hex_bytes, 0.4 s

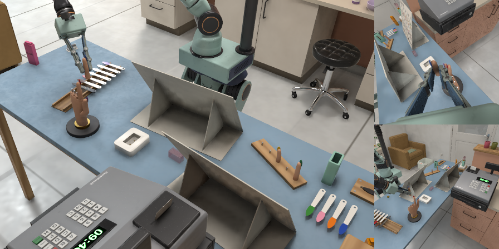R -349 722 1168, 36 71 -61, -86 0 -51, 16. Base. Camera 998, 1 65 76, 100 -2 0

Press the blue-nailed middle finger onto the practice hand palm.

644A6987D7F17F0802F12800800800
